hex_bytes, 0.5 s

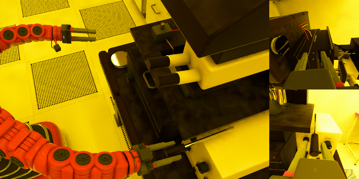R 128 747 248, 89 31 32, 34 0 -94, 36. L -184 793 799, 98 15 8, 15 -99 1, 36. Camera 995, 0 84 54, 100 0 0

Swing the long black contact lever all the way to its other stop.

800808801806808802AD07FF8008008008008008CC
